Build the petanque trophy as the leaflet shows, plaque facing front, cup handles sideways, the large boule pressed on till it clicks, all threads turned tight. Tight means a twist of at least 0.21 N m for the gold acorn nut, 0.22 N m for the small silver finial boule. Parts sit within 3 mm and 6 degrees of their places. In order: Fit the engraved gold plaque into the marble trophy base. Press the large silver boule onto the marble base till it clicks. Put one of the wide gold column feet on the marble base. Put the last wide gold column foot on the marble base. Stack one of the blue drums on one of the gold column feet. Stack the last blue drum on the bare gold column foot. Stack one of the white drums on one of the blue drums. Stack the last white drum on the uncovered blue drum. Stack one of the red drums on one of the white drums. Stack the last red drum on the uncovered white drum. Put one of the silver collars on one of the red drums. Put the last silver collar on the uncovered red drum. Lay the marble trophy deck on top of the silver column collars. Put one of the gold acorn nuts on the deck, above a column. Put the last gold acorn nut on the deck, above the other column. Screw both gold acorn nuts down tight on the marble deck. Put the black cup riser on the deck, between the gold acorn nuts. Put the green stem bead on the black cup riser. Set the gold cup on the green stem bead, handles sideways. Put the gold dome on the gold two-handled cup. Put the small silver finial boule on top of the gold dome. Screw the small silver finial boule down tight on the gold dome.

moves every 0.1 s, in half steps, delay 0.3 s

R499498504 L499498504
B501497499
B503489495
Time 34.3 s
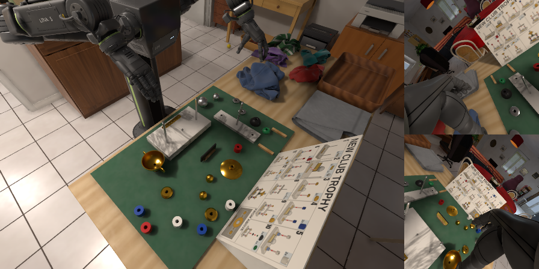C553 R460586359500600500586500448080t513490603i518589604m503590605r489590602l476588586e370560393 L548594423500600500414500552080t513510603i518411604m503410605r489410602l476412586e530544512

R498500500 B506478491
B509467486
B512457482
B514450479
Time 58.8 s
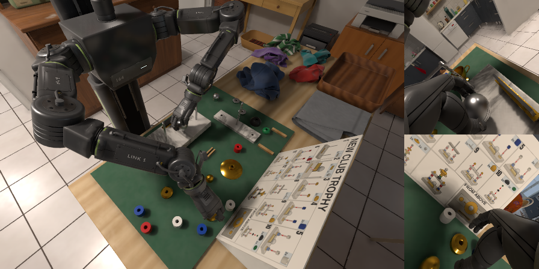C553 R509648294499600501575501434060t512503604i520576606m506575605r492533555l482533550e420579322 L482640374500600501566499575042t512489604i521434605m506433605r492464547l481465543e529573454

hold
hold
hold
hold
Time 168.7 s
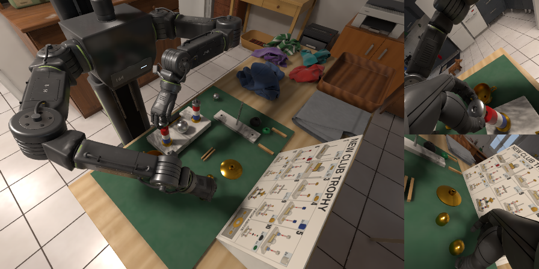C553 R504648308500600500600500506034t513507605i513571606m505537562r492533555l482533550e410585317 L468620358500600500545500589028t513484605i521443605m505443606r491464547l482465543e525579438

L499514504
L498514502
L500514502
L500514502
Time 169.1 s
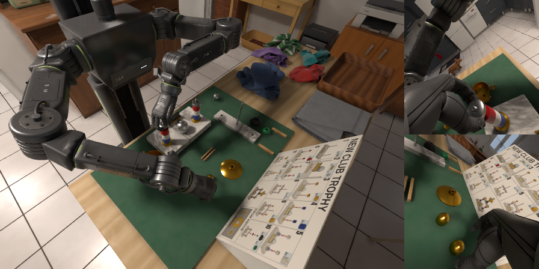C553 R504648308500600500600500506034t513507605i513571606m505537562r492533555l482533550e410585317 L468623358500600500545500589028t513484605i521443605m505443606r491464547l482465543e525580438

L498514502
L498512502
L498508502
hold
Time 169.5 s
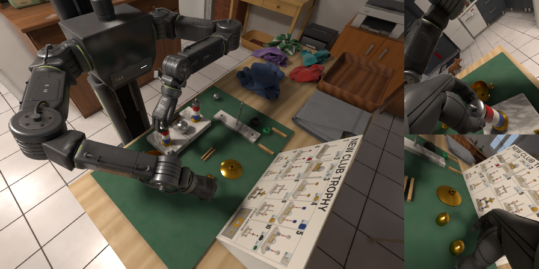C553 R504648308500600500600500506034t513507605i513571606m505537562r492533555l482533550e410585317 L468625358500600500545500589028t513484605i521443605m505443606r491464547l482465543e525582438

hold
hold
Lt501494499i499503499m500503499
Lt501500500i500500501m500501500
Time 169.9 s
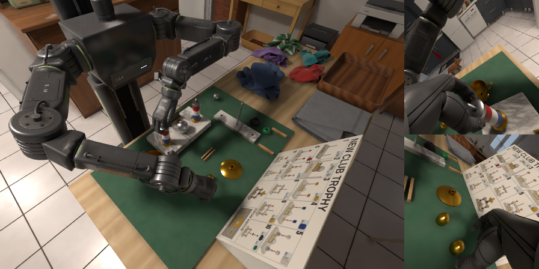C553 R504648308500600500600500506034t513507605i513571606m505537562r492533555l482533550e410585317 L468626358500600500545500589028t513484605i521443605m505443606r491464547l482465543e525583438

Lt500501500i500499500m500499500
Lt500501500i500498500m500498500
Lt500502500i500498500m500497500
Lt500502500i500497500m500497500
Lt500507500i500490500m500490500r500500501l500502502
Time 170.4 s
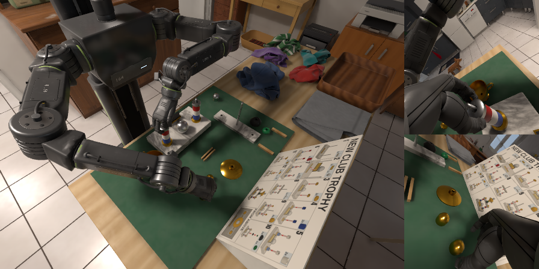C553 R504648308500600500600500506034t513507605i513571606m505537562r492533555l482533550e410585317 L468626358500600500545500589031t513486605i520442606m505442606r491464547l482465543e525583438

Li500490500m500490500r500502505l500501502
Lt500502499m500493499r500501504l500502504
Lt500499499l500500503
Lt500499500r500500502l500500502
Ll501500501
